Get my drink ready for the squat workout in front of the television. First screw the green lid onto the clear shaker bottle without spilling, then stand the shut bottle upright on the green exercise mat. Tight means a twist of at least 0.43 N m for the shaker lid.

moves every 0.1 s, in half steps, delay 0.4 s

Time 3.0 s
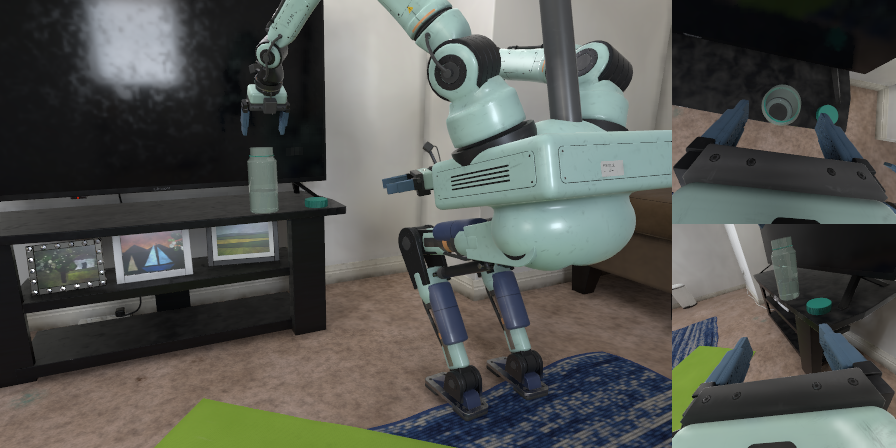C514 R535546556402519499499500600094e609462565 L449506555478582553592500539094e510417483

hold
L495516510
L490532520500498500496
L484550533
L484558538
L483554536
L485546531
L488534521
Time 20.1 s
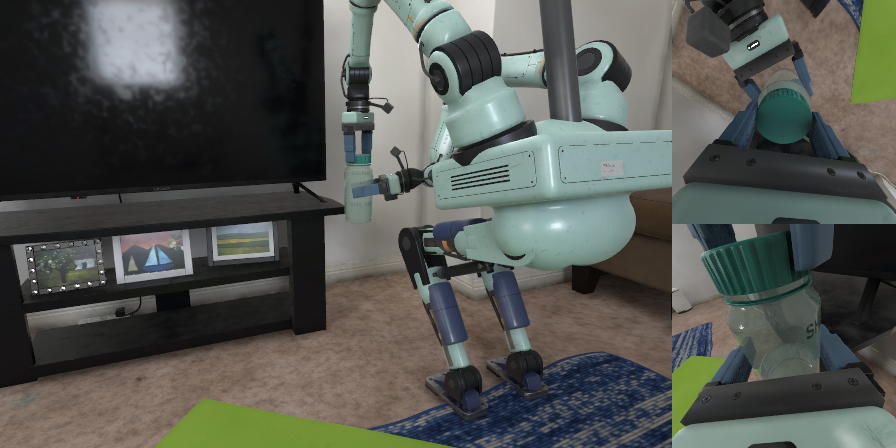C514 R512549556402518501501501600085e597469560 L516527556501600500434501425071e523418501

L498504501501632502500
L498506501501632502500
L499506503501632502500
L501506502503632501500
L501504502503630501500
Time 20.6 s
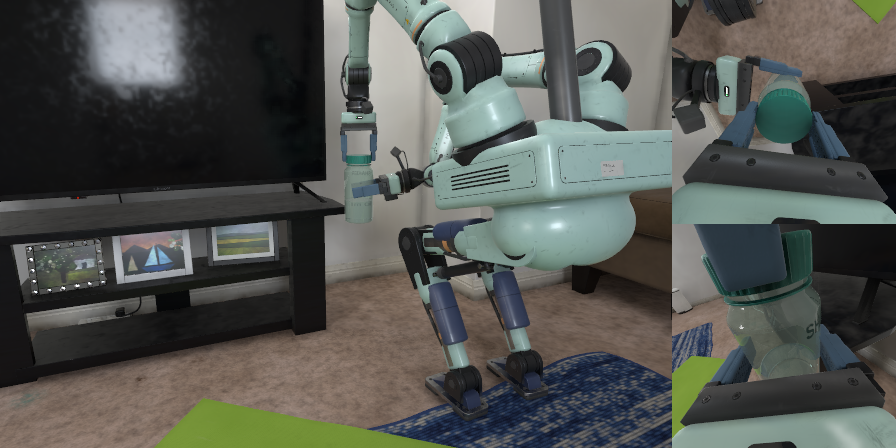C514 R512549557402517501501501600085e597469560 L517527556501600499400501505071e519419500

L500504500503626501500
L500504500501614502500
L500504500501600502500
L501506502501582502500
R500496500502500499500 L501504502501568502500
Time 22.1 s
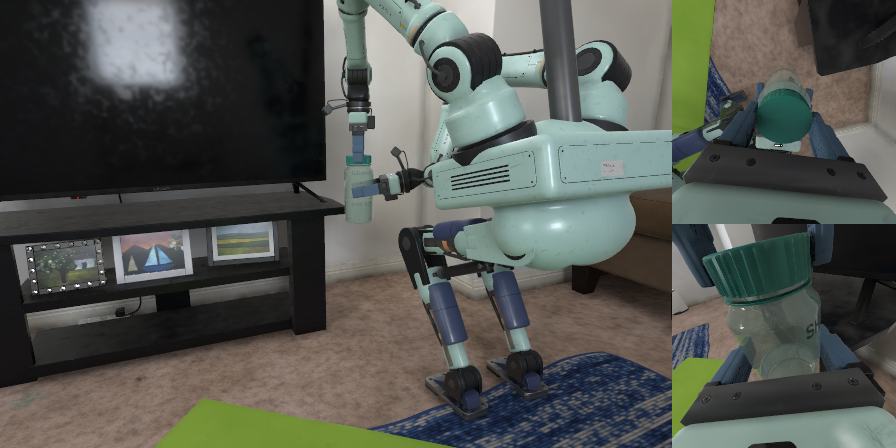C514 R512549557402518503503500600085e597469560 L516527556500600500508500600071e514422498

hold
R500500500500500500510
hold
R503502501
R517500500
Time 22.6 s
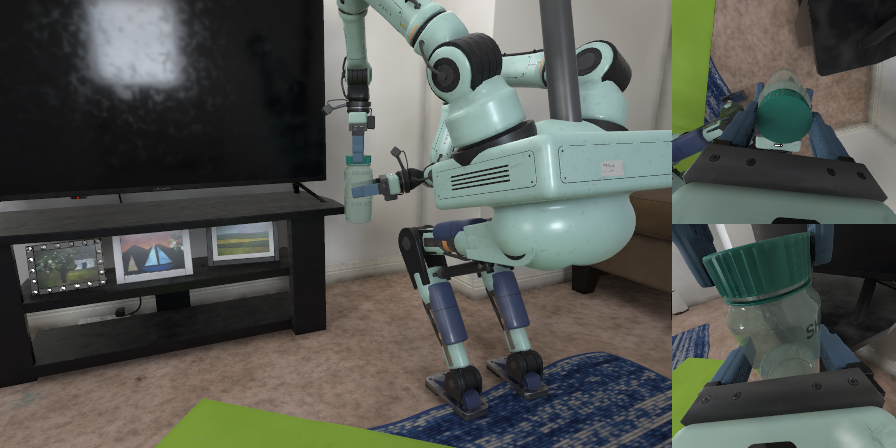C514 R512549557402517503503500600085e597469560 L516528556500600499508501600071e514422498

R536498500
R563492499
R586490497
R603484502501500497500 L499500492500498500500
R610480506500500494500 L495504480500494500500
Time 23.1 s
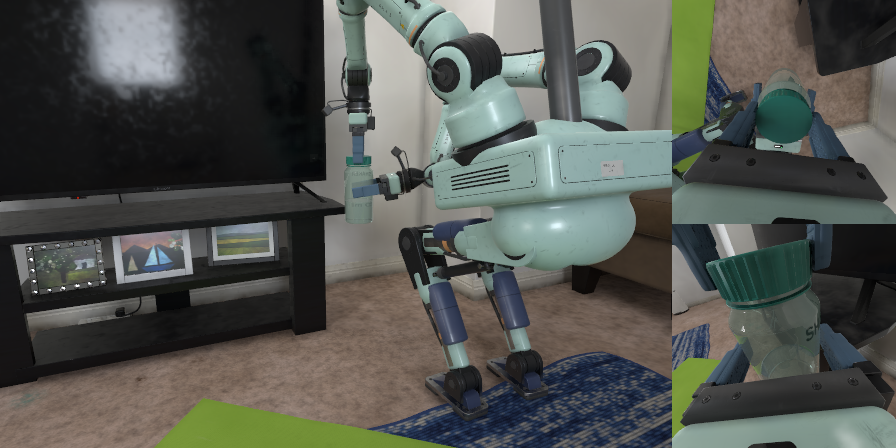C514 R513548557402517503503500600094e597469560 L516528556500600499508501600071e514423498

R606472518500500487500 L479520465500490500500
R600466531499500479500e556416503 L459536455502486499500
R590464538500500475500e553406494 L435556447502484499500
R578462540499498473500e548406485 L416566443500482500500
R559468534500500477500 L406574438500482500500
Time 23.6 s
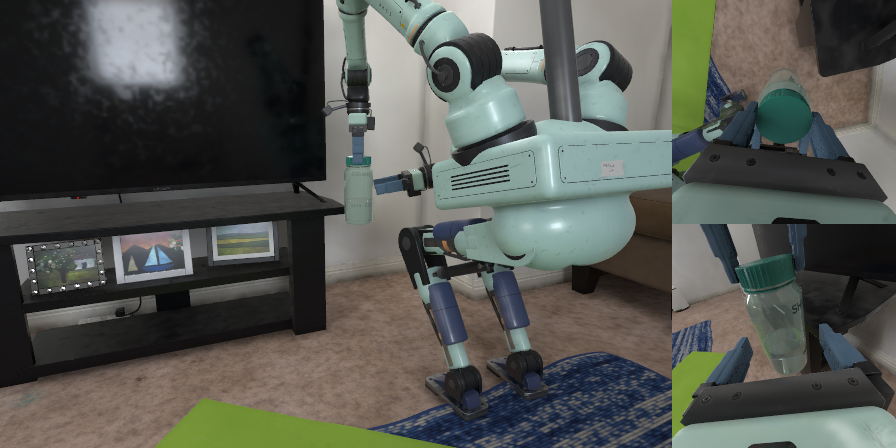C514 R530546557402519503503500600094e606463564 L516528555500600500507500600071e513422497

R542476528500500483500 L401578435498482501500
R525488517 L400578433501484502500
R512494509 L401580431501484502500
R505498502499500498500 L404578426501484502500
L406576421500484500500
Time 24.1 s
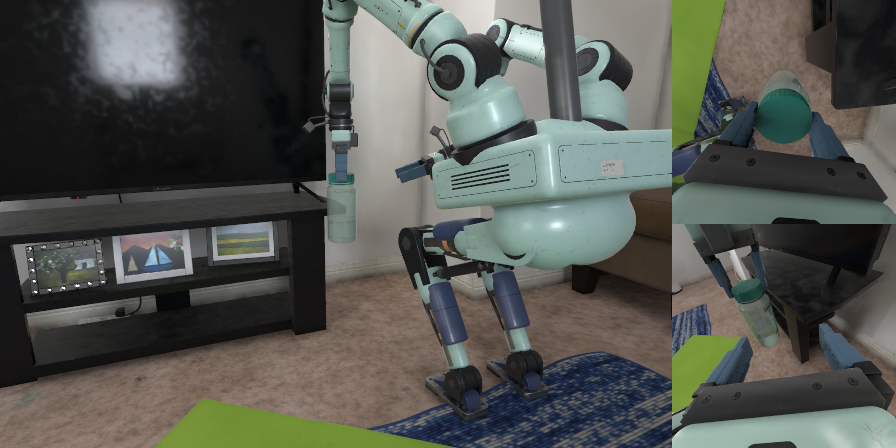C514 R546539564406535503503500600094e616446563 L502540544501600500495500600071e509425495

L411574415500484500500
L413574410500484500500
L417572404500484500500
L422572400500484500500
L427570396498484501500
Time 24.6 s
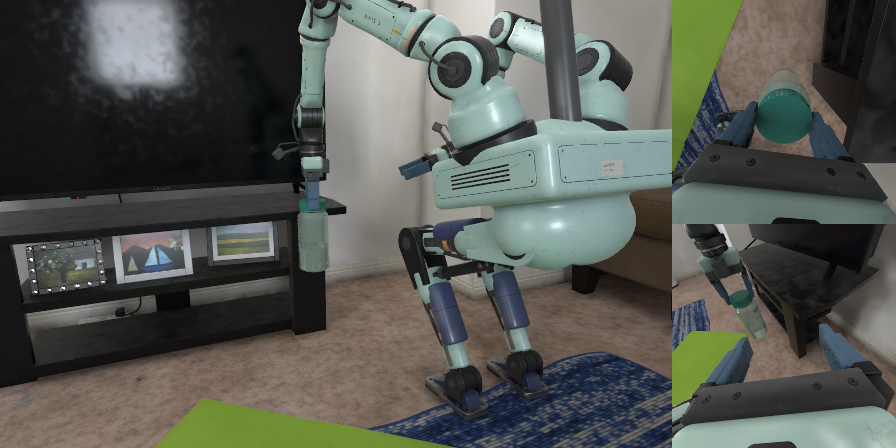C514 R549538565407538503503500600094e619442562 L482557530500600500484500599071e499434492

L431570395498484501500
L436568391500484500500
L441568387501484502500
L446568383501484502500
L452568381500484500500
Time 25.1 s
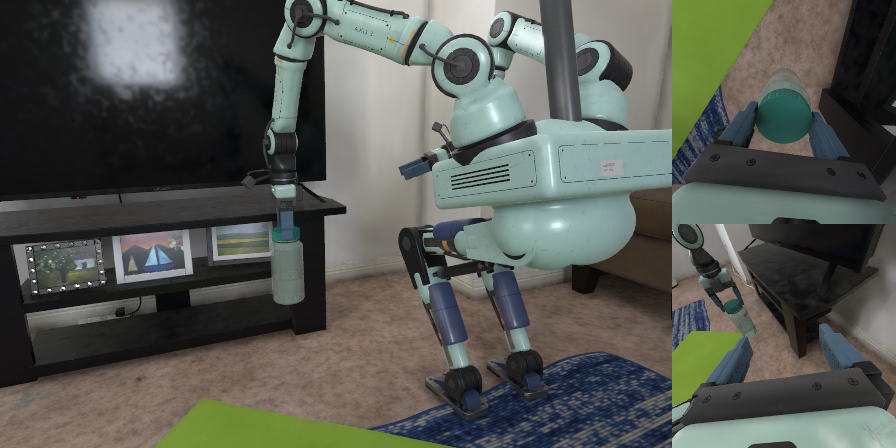C514 R549538565407538503503500600094e619442562 L466572511501600500473500596071e489446484

L456568380500484500500
L459568379500484500500
L465568377500482500500
L469570377500482500500
L476574377500480500500
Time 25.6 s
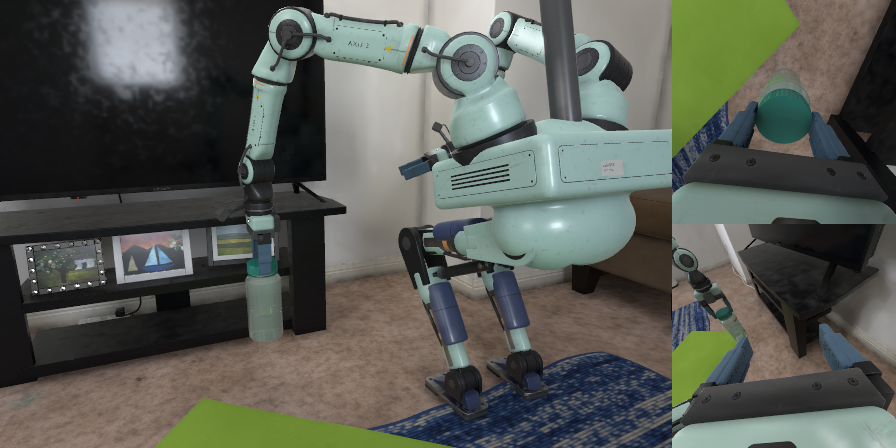C514 R549538565407538503503500600094e619442562 L455586489500600500463500593071e482458471

L483576379501480502500
L489580389499480503500
L495580400498480501500
L499578426500480500500
L502572446500482500500
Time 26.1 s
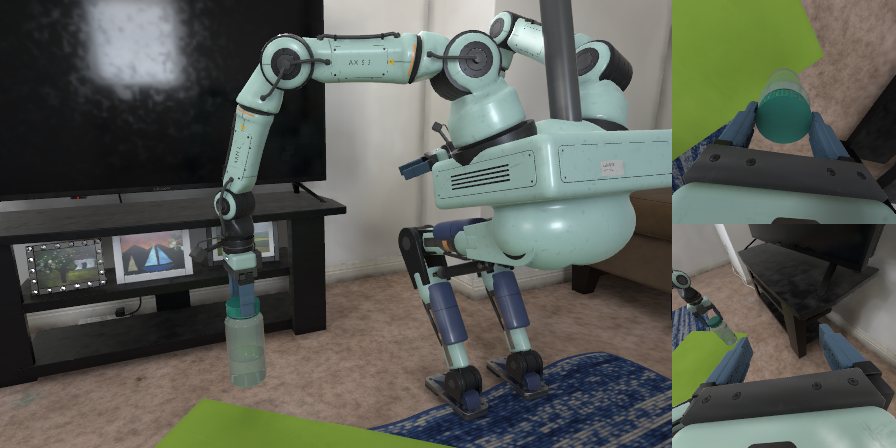C514 R549538565407538503503500600094e619442562 L448601465501600501452500588071e479473454

L503556471500486500500
L502540487
L501522497
L500510500500498500500
hold
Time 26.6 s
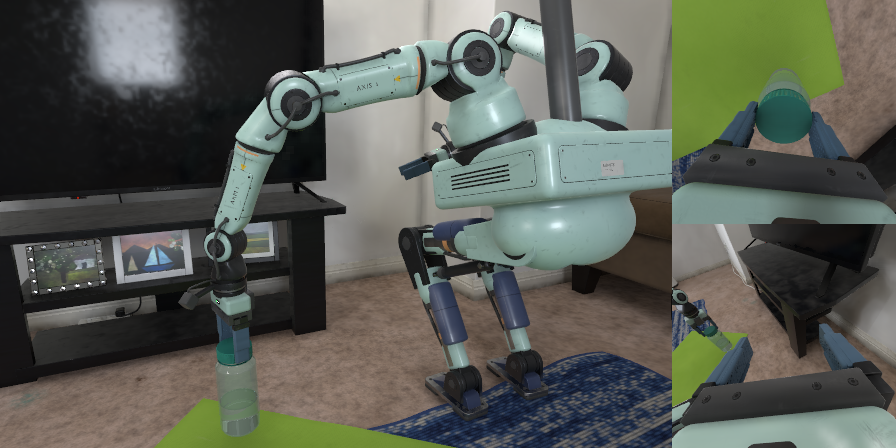C514 R549538565407538503503500600094e619442562 L447617448500600500440500580071e482490443

hold
hold
hold
L500500500
L500504500
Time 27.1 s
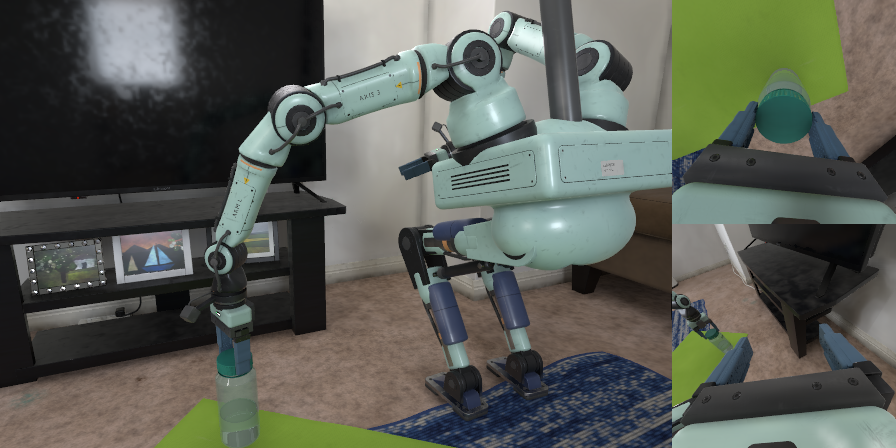C514 R549538565407538503503500600094e619442562 L447621447500600500438500579071e484497442

L500508500
L501510502
L500510500
L500510500
L500498500
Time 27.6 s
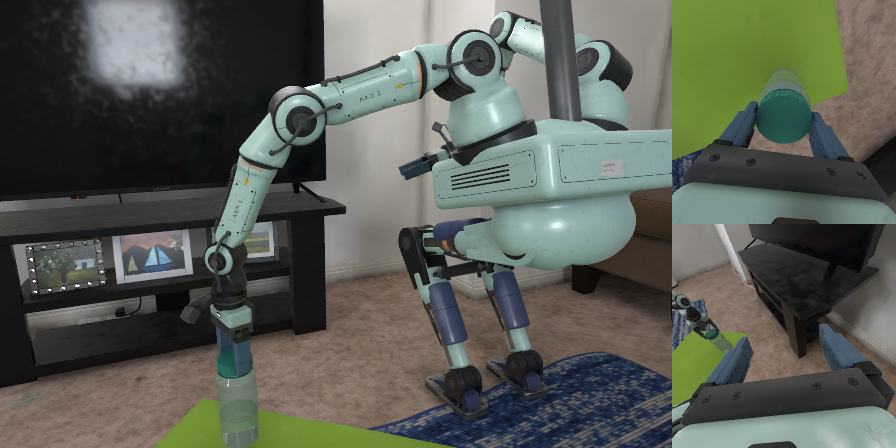C514 R549538565407538503503500600094e619442562 L447621447500600500438500578071e484497442

hold
hold
hold
hold
hold
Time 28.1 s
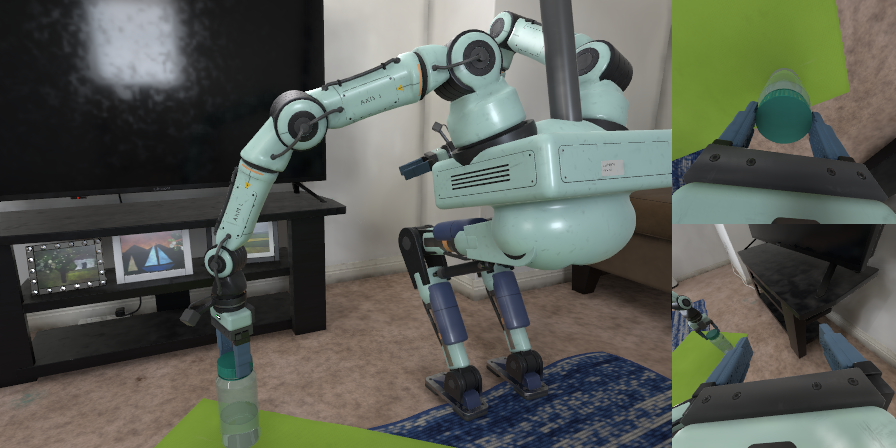C514 R549538565407538503503500600094e619442562 L447622447501600500438500578071e484499443

L500500500500500500523
hold
hold
hold
L500500500
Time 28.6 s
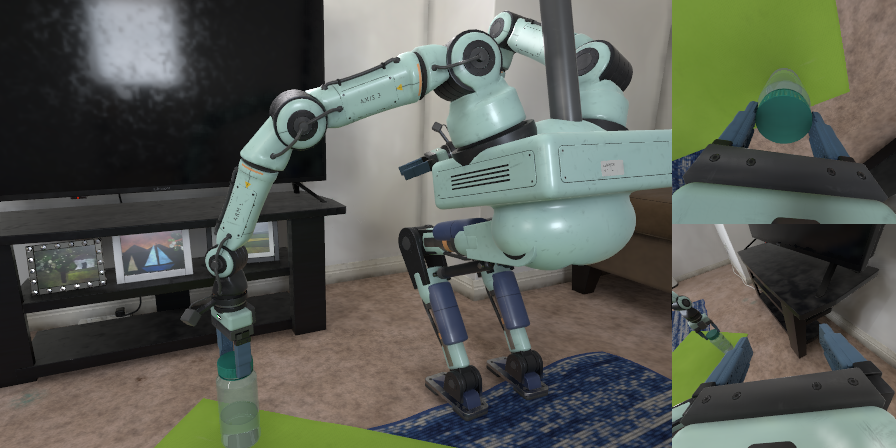C514 R549538565407538503503500600094e619442562 L447622447500600500438500579072e484499443

L500484500
L500460500
L502428499
L504402499
L511388500
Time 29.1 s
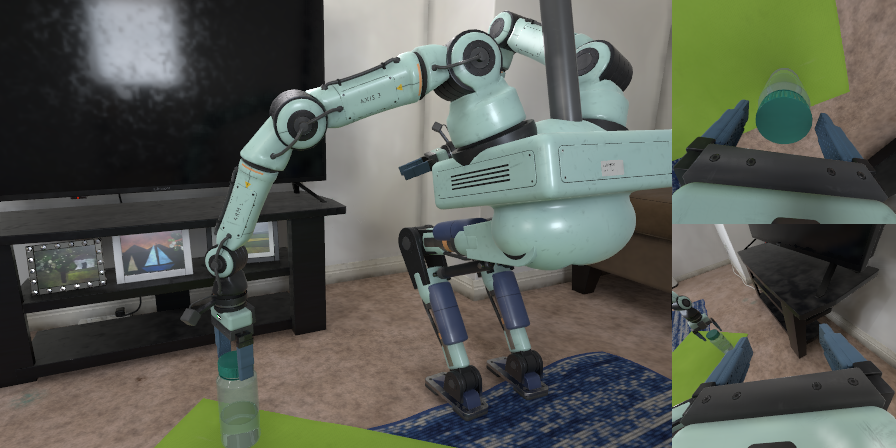C514 R549538565407538503503500600094e619442562 L447622447500600500438500579094e484499443

L520384502500500500500
L529396503
L531416504
L526446501
hold
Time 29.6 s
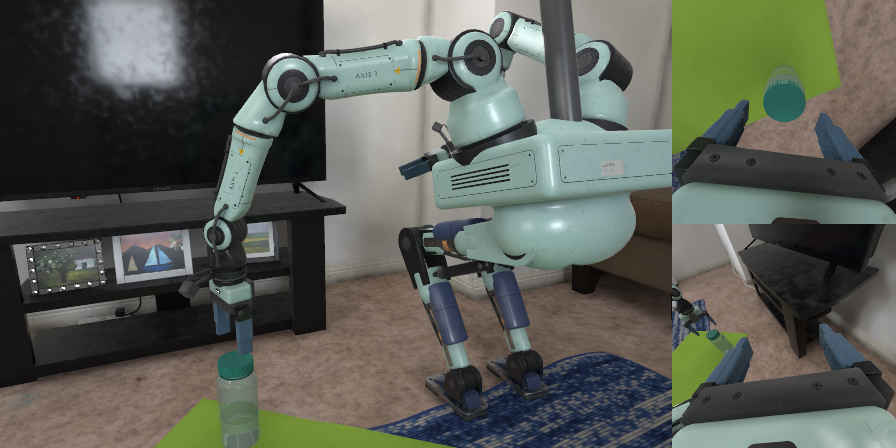C514 R549538565407538503503500600094e619442562 L448607447500600500438500579094e481483442

hold
L503498501
hold
hold
hold
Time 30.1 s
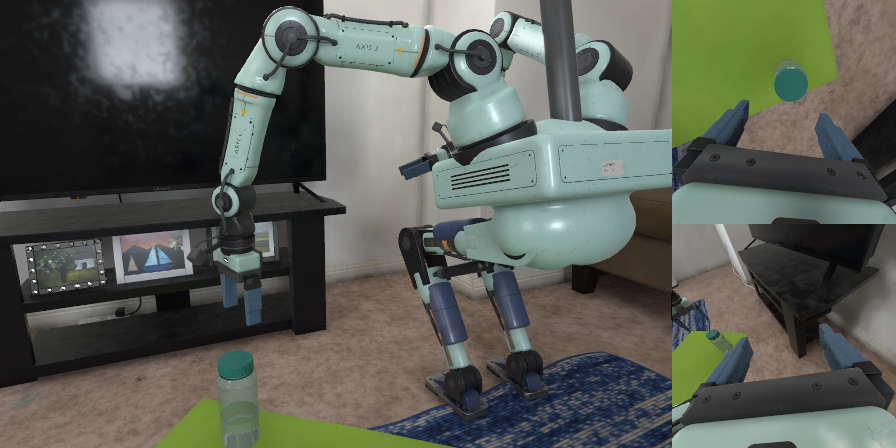C514 R549538565407538503503500600094e619442562 L453593448500600500438500578094e482466442

hold
hold
hold
hold
hold
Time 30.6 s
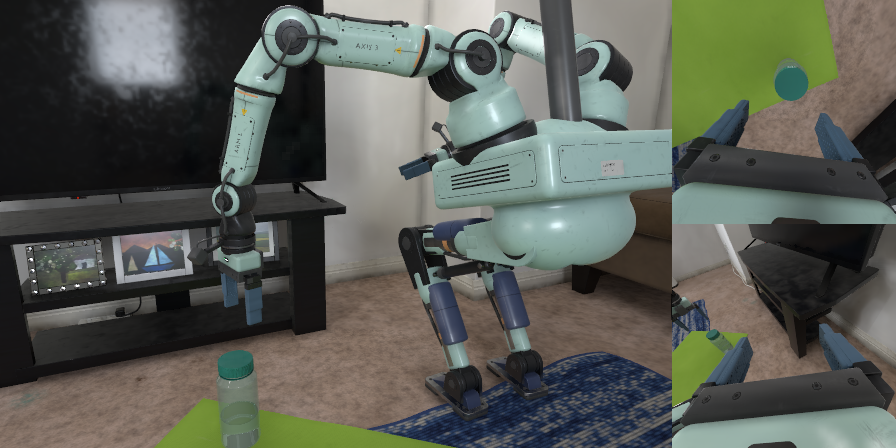C514 R549538565407538503503500600094e619442562 L453593448500600500438500579094e482465442

hold
hold
hold
hold
hold
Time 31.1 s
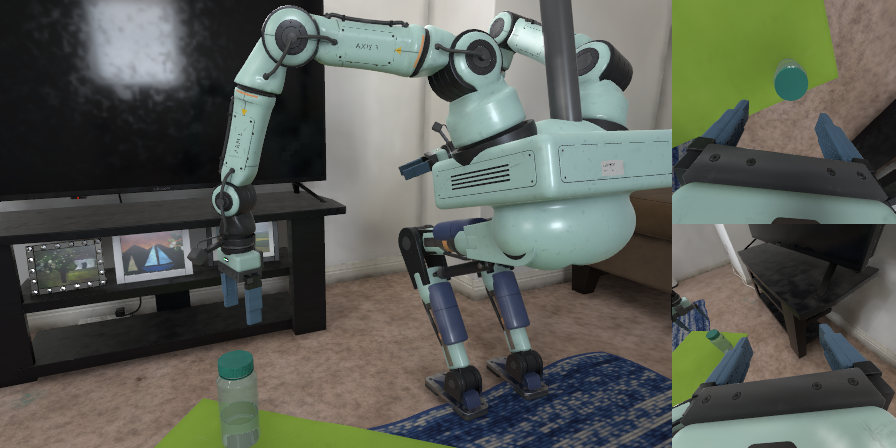C514 R549538565407538503503500600094e619442562 L453593448500600500438500579094e482465442

done
